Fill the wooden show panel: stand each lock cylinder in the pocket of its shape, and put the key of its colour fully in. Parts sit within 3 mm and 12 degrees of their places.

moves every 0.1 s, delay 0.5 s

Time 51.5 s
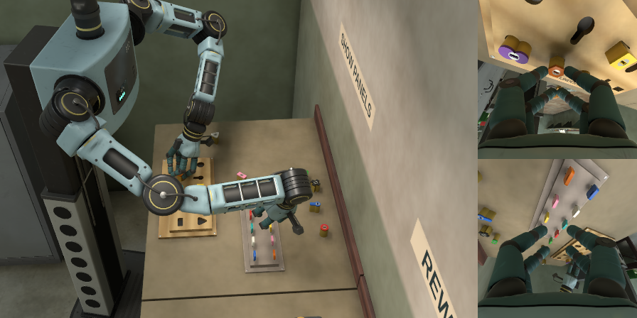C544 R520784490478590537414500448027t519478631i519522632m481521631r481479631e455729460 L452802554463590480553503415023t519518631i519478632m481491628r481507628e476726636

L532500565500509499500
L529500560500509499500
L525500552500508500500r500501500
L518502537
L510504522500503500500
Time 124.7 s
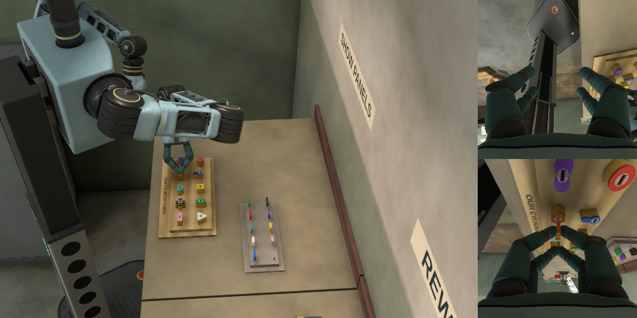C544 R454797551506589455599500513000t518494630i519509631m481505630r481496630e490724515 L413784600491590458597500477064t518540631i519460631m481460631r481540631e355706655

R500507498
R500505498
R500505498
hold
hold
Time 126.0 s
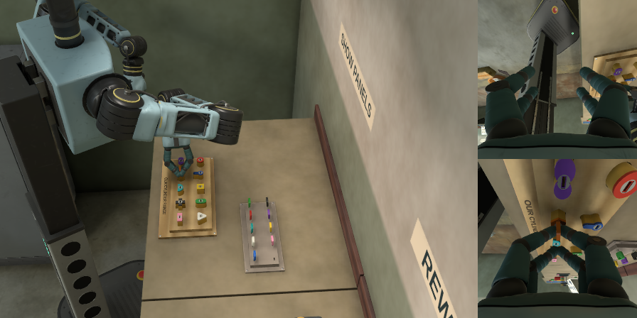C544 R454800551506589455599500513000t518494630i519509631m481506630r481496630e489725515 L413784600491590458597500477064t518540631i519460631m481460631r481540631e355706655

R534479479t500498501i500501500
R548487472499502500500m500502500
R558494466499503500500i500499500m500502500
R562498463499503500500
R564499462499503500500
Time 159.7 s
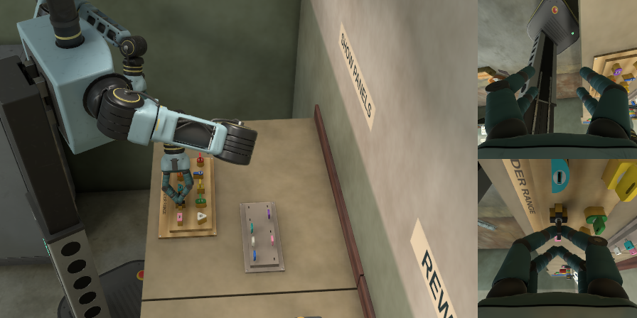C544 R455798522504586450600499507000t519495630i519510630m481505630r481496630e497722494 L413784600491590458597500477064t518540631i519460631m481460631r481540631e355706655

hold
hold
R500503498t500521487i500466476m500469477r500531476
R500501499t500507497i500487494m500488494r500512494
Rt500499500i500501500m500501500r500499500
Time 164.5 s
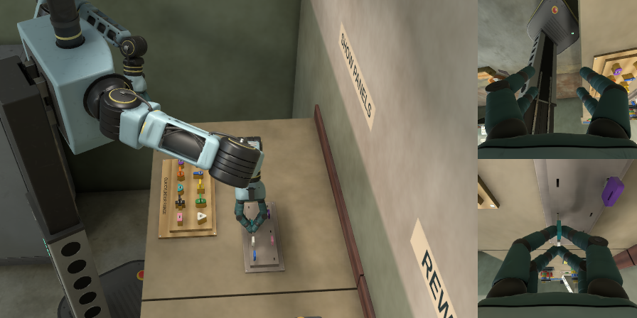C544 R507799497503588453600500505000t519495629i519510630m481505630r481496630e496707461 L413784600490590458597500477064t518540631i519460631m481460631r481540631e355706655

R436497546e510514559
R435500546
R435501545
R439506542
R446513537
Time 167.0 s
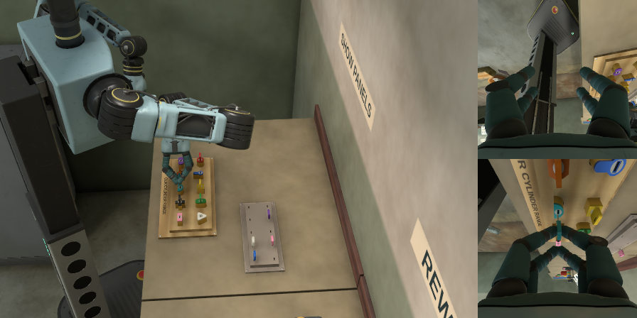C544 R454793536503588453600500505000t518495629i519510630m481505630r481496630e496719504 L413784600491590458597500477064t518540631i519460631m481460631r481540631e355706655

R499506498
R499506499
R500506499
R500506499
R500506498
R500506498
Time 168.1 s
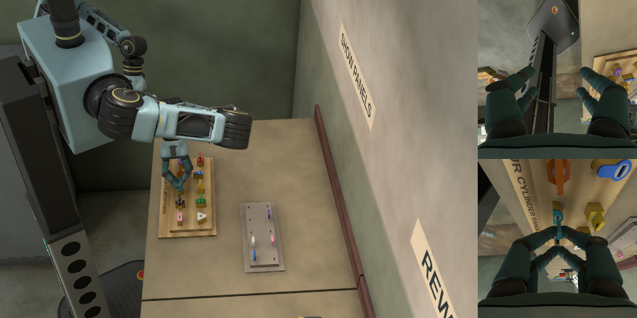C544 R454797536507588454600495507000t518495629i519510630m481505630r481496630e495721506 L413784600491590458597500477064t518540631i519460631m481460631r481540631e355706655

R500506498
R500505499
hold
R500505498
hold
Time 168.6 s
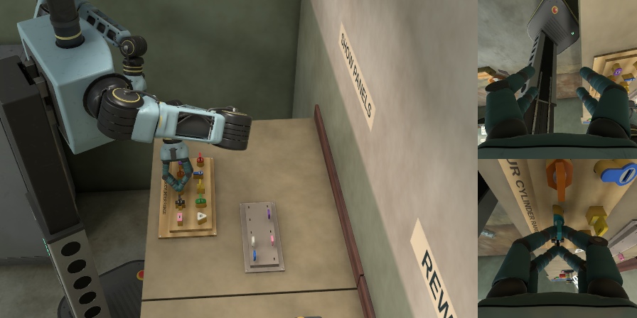C544 R454800536507588454600495507000t518495629i519510630m481505630r481496630e494722506 L413784600491590458597500477064t518540631i519460631m481460631r481540631e355706655

hold
Rt501527481i500461468
hold
Rt500521487i500468479m500469477r500532476
R501503498t500507497i500488495m500488494r500512494
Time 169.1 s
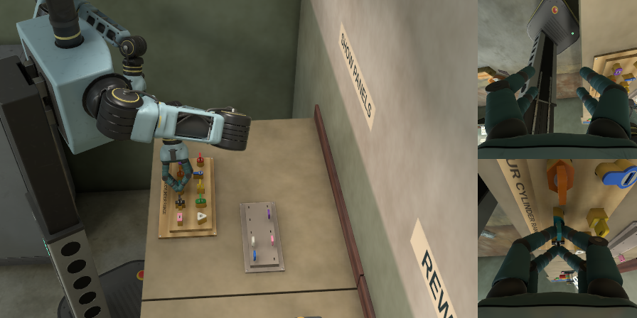C544 R454801536508589455600495507000t518495629i519509630m481505630r481496630e494722506 L413784600491590458597500477064t518540631i519460631m481460631r481540631e355706655

R501502498t500499500i500501500m500501500r500499500
R501501498t500497500i500503500m500503500r500497500
R500499498t500495500i500504500m500505500r500495500
R500493497t500488501i500511501m500510500r500488500
R502485496t500488501i500511501
R511478491t500492501i500505501m500507500
R522474482500500501500t500498501i500499500m500504500
R539480470i500497500
R553488460
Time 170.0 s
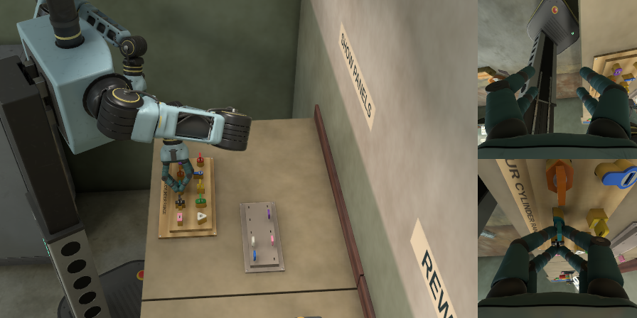C544 R454801536507589454600495507005t518492629i519513630m481509631r481493631e494723506 L413784600491590458597500477064t518540631i519460631m481460631r481540631e355706655

R561496453499500501500
R564499451499501501500
R564499450
R565499450499501501500
R565499450
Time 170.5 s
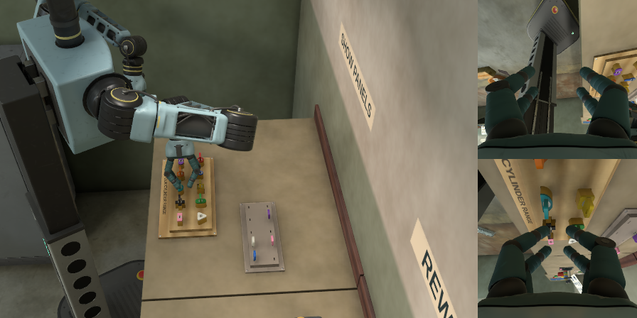C544 R461792531507589455600496507022t518481631i519519631m481518631r481482631e498716498 L413784600491590458597500477064t518540631i519460631m481460631r481540631e355706655

R565500451499500501500
R565501451
R564502452499500500500
R557506456499500500500
R547510464
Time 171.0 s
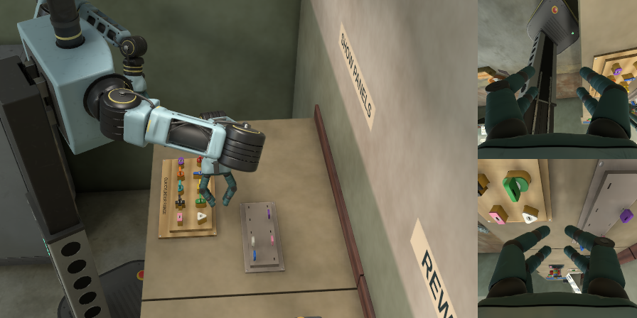C544 R487791511504589454600498506021t518482631i519519631m481518631r481482631e499706470 L413784600491590458597500477064t518540631i519460631m481460631r481540631e355706655

R530512477
R516512488
R505508496
hold
hold
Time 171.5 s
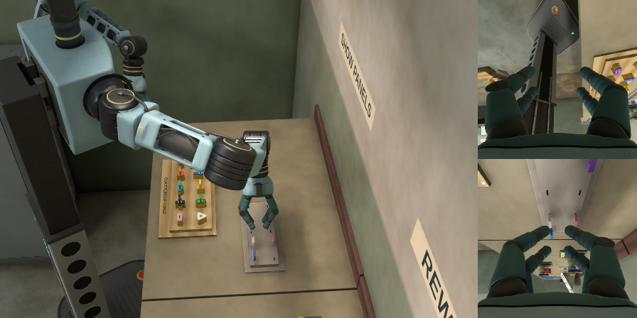C544 R514792490502589454600500505021t518482631i519519631m481518631r481482631e493702455 L413784600491590458597500477064t518540631i519460631m481460631r481540631e355706655

hold
hold
hold
hold
hold
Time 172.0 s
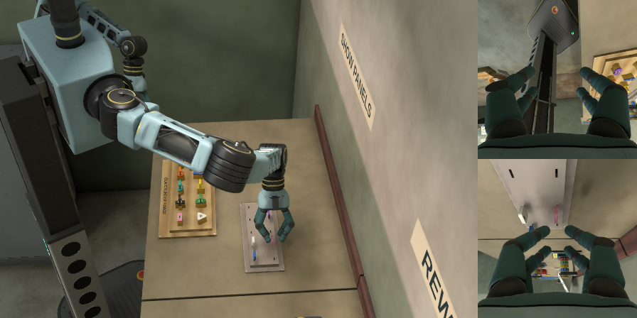C544 R522796484502588453600500505021t518482631i519519631m481518631r481482631e493703455 L413784600491590459597500477064t518540631i519460631m481460631r481540631e355706655

hold
hold
R499499500
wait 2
R497508500500501500500t500505500i500496500m500495500r500505500
R496517500500502500500
R496521500t500505500i500496500r500505500
R497518500t500505500i500496500m500495500r500505500e504506510
R498511500t500505500i500496500m500495500r500505500e503502507
Rt500505500i500496500m500495500r500505500
Rt500505500i500496500m500495500r500505500
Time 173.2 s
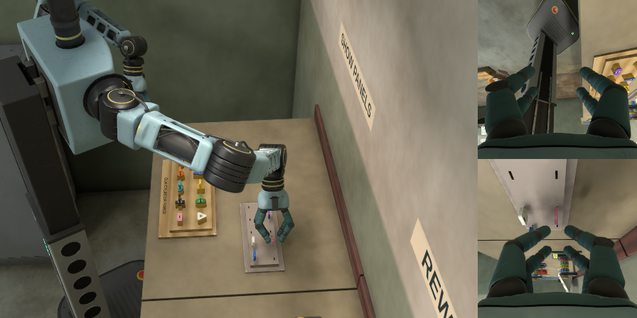C544 R522798485502588453600500504017t518484631i519517631m481517631r481484631e493703455 L413784600491590459597500477064t518540631i519460631m481460631r481540631e355706655

Rt500505500i500496500m500495500r500505500
Rt500501500i500501500m500495500r500505500
Rt500507497i500490496m500492496r500509496
R499497500t500518489i500473484m500476484r500525484
R498492500t500527481i500460470m500463470r500537469
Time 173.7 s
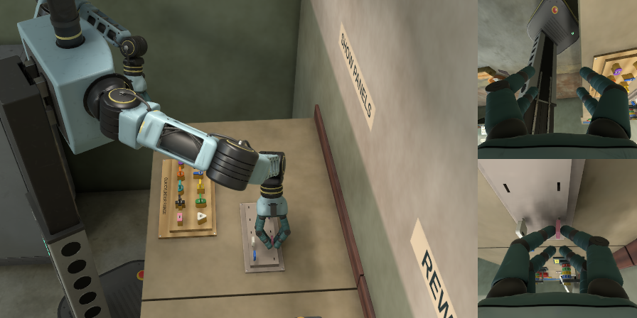C544 R521804485502588453600500503004t518491631i519512631m481510631r481491631e495705458 L413784600491590459597500477064t518540631i519460631m481460631r481540631e355706655

R491482502t500528479i500458466m500462466r500539465
R479471506t501527481m500462467
R462467511i500458466r500538466
R447471516
R436481520
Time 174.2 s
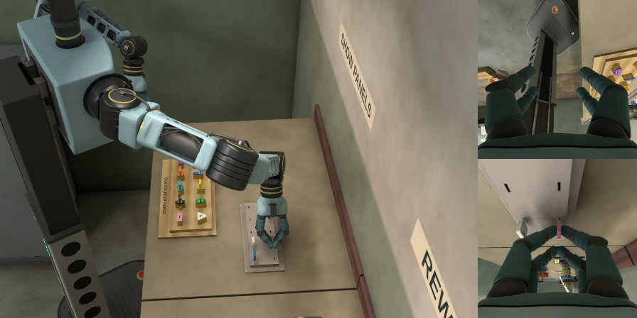C544 R521803485502588453600500503000t518495630i519510631m481505630r481495630e495705458 L413784600490590458597500477064t518540631i519460631m481460631r481540631e355706655

R431490522
R429496522500500501500
R428499522e511509524
R428500522500500501500e513513531
R427500522
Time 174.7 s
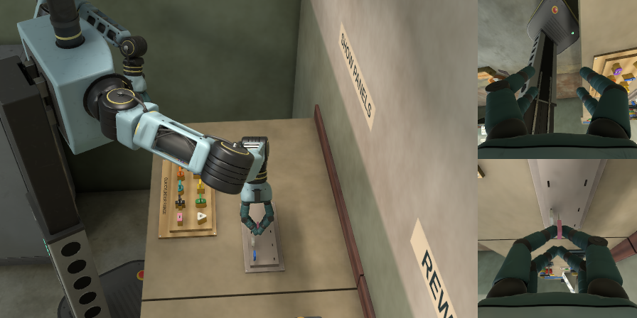C544 R508792489502588453600499504000t519496630i519510631m481505630r481496630e492702453 L413784600490590459597500477064t518540631i519460631m481460631r481540631e355706655

R430500521
R436499519500500501500
R449501515
R465503509
R480505505
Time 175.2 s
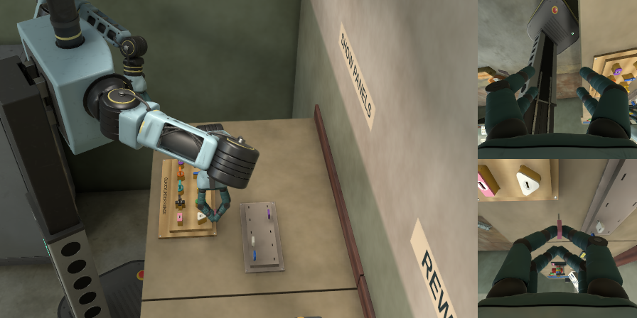C544 R479791499503588453600499504000t519496630i519510631m481505630r481496630e495705459 L413784600490590459597500477064t518540631i519460631m481460631r481540631e355706655

R491505501
R497505500
Rt499526482i501458465
hold
hold
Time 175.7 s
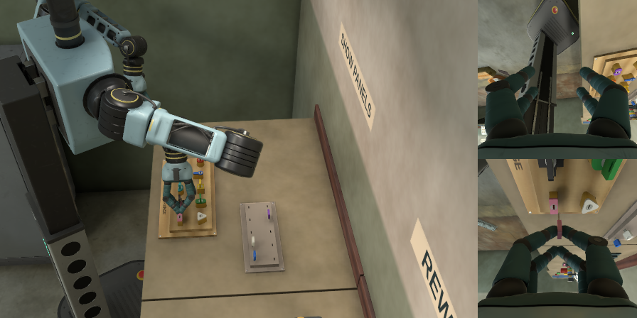C544 R457791506503588453600500505000t519496630i519510631m481505630r481496630e499714475 L413784600491590458597500477064t518540631i519460631m481460631r481540631e355706655

hold
hold
hold
hold
hold
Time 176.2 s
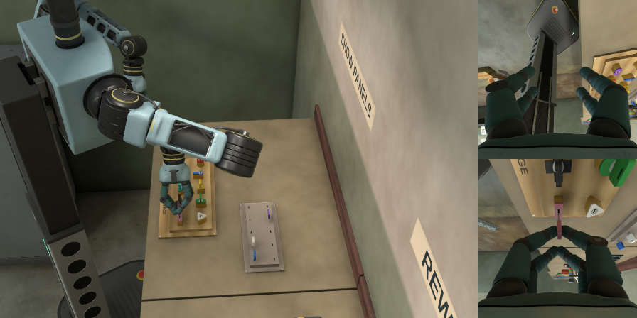C544 R456793507502588453600500504000t518496630i519510631m481505630r481496630e498716477 L413784600491590458597500477064t518540631i519460631m481460631r481540631e355706655

hold
R500500498
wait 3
R499500499500500499500
R498502500500500497500
R498504500500500496500
R498506499t501525483i500458464
R499506499
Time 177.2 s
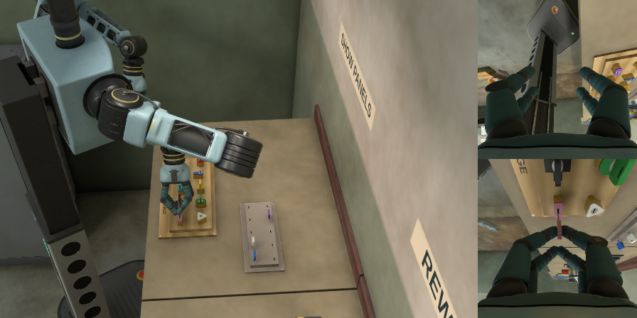C544 R456793506502588453600500504000t518496630i519510631m481505630r481496630e498715477 L413784600491590458597500477064t518540631i519460631m481460631r481540631e355706655

R499506499
R499506499
R499506499
R500506499
R500506499
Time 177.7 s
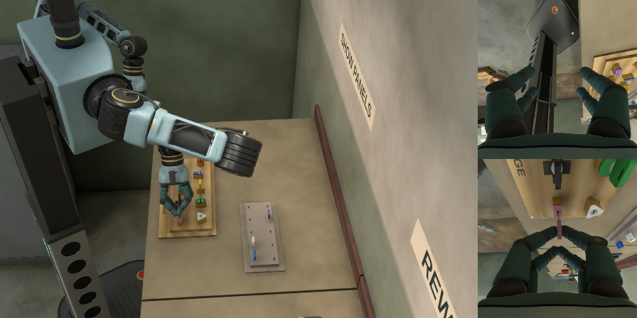C544 R456794506505588453600497505000t518496630i519510631m481505630r481496630e498717478 L413784600491590458597500477064t518540631i519460631m481460631r481540631e355706655

R500506499
R499507499
R499507499
R499506499
R499506499
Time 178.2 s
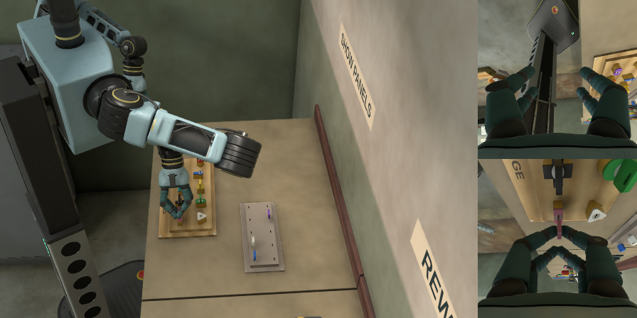C544 R456797506505588453600497504000t518495630i519510630m481505630r481496630e498718479 L413784600491590458597500477064t518540631i519460631m481460631r481540631e355706655

R499506499
R500506499
R500505499
R500505499
hold
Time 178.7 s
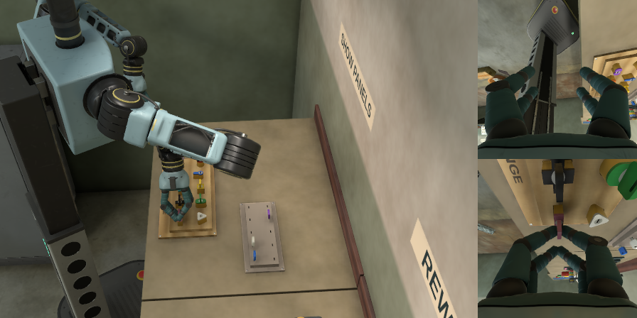C544 R455800506505588453600497504000t519495630i519510630m481505630r481496630e497719479 L413784600491590458597500477064t518540631i519460631m481460631r481540631e355706655

R500505499500500500500t500527481i500459467
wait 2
R500503499t501515492i500476487m500478487r500522486
R500502499t501500500i500499500m500501500r500501500
R500501499t500498500i500502500m500502500r500498500
R500499499t500496500i500504500m500504500r500496500
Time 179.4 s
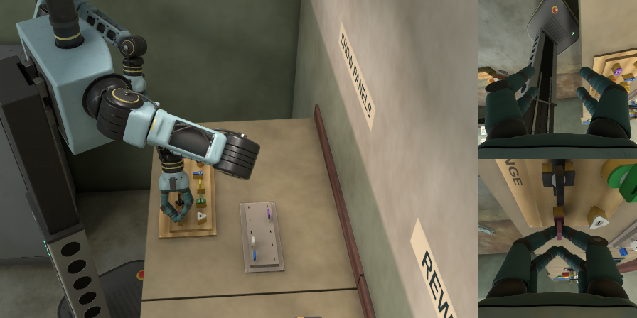C544 R455800507505588453600496504000t518496629i519510630m481505630r481496630e497720479 L413784600491590458597500477064t518540631i519460631m481460631r481540631e355706655

R500493499t500489501i500509500m500509500r500489500
R502485498t501487501i500511500m500509500r500489500
R511476494t501490501i500506500m500508501
R524471489t500496500i500500501r500495500
R544476481i500497500m500503500
R560485474500500501500m500502500
R570493470
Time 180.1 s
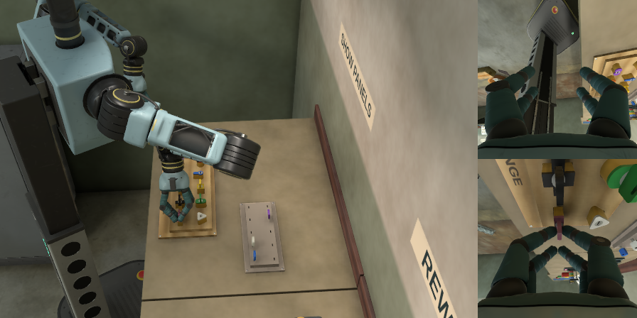C544 R456800507505588453600496504008t518491630i519515631m481510630r481491631e497719479 L413784600491590458597500477064t518540631i519460631m481460631r481540631e355706655

R574498468499499502500
R576500468
R575502468499499501500
R567508471
R556514476500499500500
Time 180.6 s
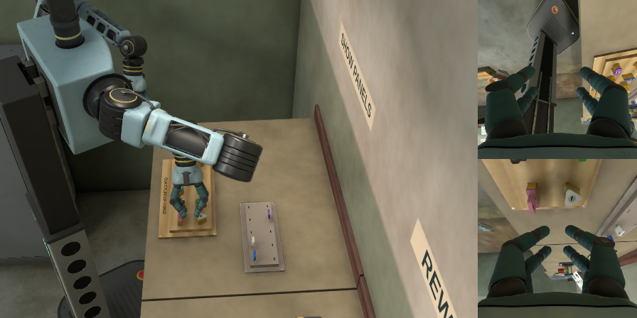C544 R468790501505588454600497504021t518481631i519519631m481518631r481482631e497709466 L413784600491590458597500477064t518540631i519460631m481460631r481540631e355706655

R537517484e502500503
R520515492e504500506
R507510497
hold
hold
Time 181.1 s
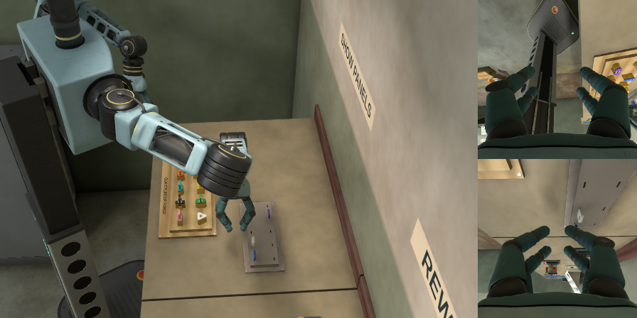C544 R499791488502588453600500505021t518481631i519519631m481518631r481482631e490702450 L413784600491590458597500477064t518540631i519460631m481460631r481540631e355706655

hold
hold
hold
hold
hold
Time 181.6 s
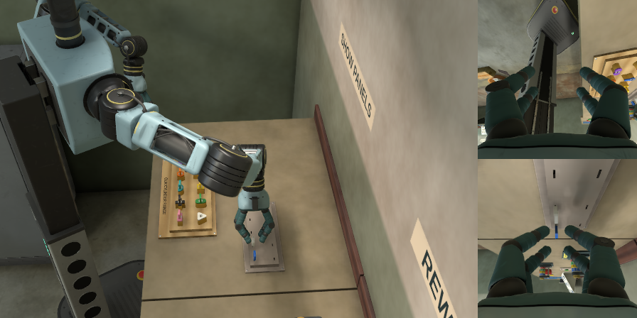C544 R509796484502588453600500505021t518481631i519519631m481518631r481482631e491702451 L413784600490590458597500477064t518540631i519460631m481460631r481540631e355706655

hold
R499499500
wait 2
R497508501t501504500i500495500m500495500r500504500
R496516501
R496520500r500504500
R497517499t500504500i500495500m500495500r500504500
R498511500t500504500i500495500m500495500r500504500
Rr500504500
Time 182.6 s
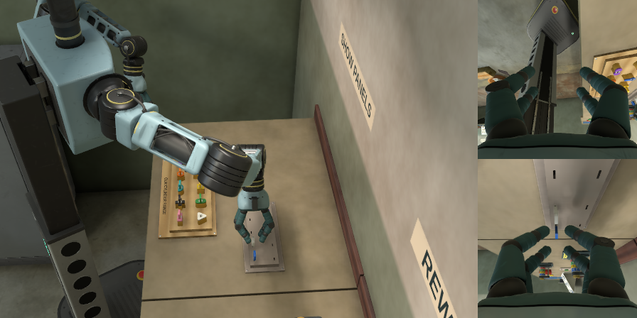C544 R509796484503588453600500506021t518482631i519518631m481518631r481482631e491702451 L413784600491590459597500477064t518540631i519460631m481460631r481540631e355706655

Rt500504500i500495500m500495500r500504500
Rt500504500i500495500m500495500r500504500
Ri500495500r500504500
Rt500499500i500501500m500496500r500505500
Rt500501500i500498499m500499500r500503500
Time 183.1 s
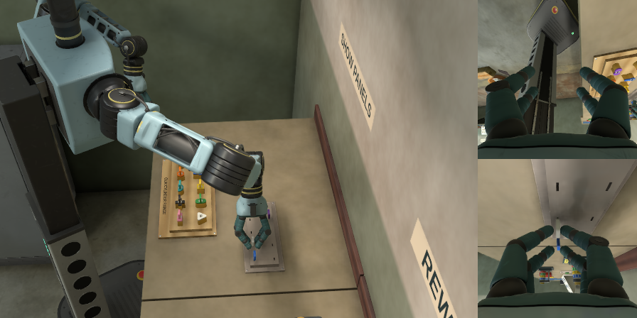C544 R508803484503588453600500505007t519488631i519511631m481511631r481488631e493704454 L413784600491590459597500477064t518540631i519460631m481460631r481540631e355706655

R499499499t500512494i500481490m500483491r500516491
R499496499t500523487i500465477m500468477r500531478
R498491500t500530480i500458464m500460464r500539465
R492482504m500461465r500538467
R481472510t500528481i500459465
R466469520m500462466
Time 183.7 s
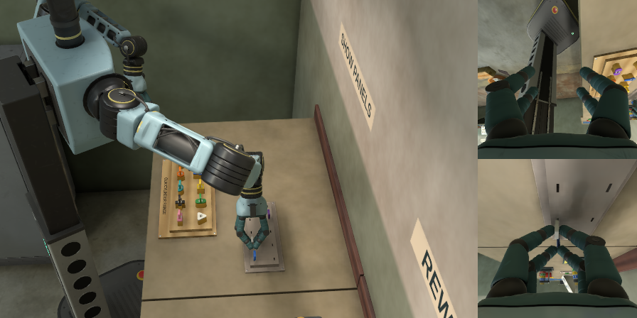C544 R508803485503588453600500506004t519489631i519509632m481507631r481493631e493705454 L413784600491590458597500477064t518540631i519460631m481460631r481540631e355706655

R453472529
R443481535
R438490537e517507535
R438496536
R443499533
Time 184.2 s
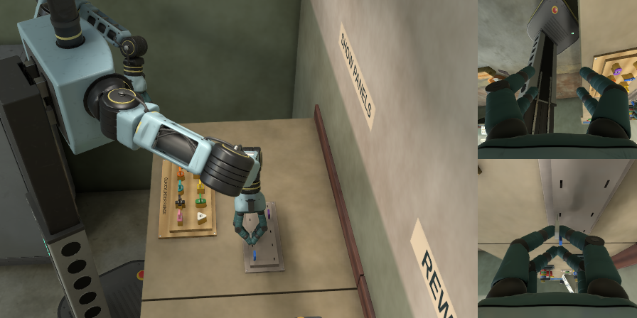C544 R506798486503588453600500506000t519492630i519507631m481504630r481495630e492703452 L413784600490590459597500477064t518540631i519460631m481460631r481540631e355706655

R454501526500501501500
R469504517
R483505509
R492506503
hold
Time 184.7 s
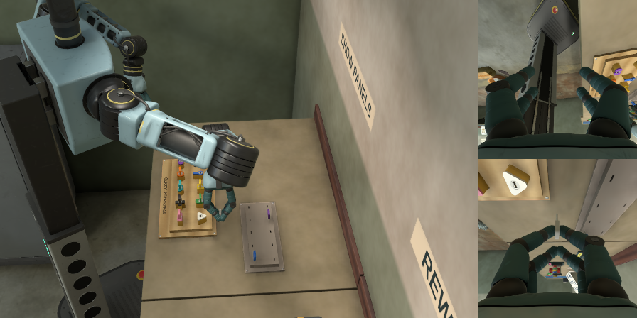C544 R484791500504588453600499506000t519492630i519507631m481504630r481495630e496704461 L413784600490590459597500477064t518540631i519460631m481460631r481540631e355706655

hold
hold
hold
hold
hold
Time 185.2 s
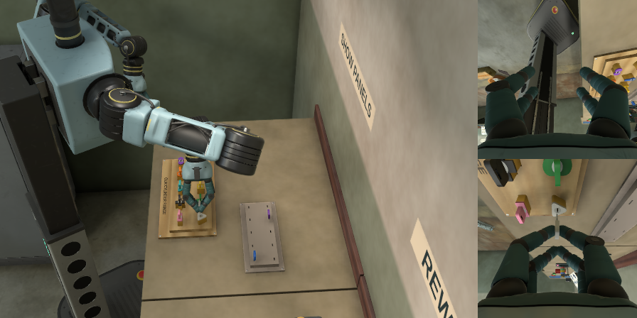C544 R471792508503588453600500505000t519492630i519507631m481504630r481495630e499709472 L413784600491590458597500477064t518540631i519460631m481460631r481540631e355706655

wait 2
Rt499527482i500459464
R500501499
R501502499501498500500
R502503498502496500500
R502505498502496500500
R501506498
R500507499
R499506499
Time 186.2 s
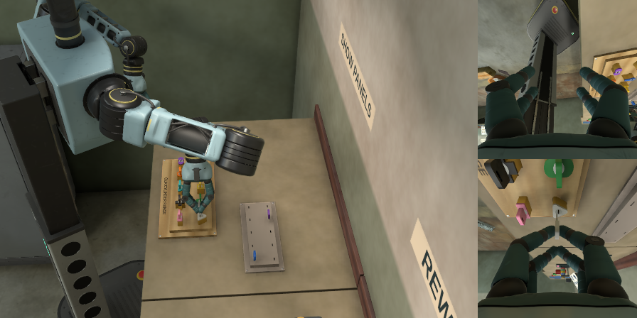C544 R471793508502588453600500505000t519492630i519507631m481504630r481495630e499709472 L413784600491590458597500477064t518540631i519460631m481460631r481540631e355706655

R499506500
R499506500
R499506499
R499506499
R499506499
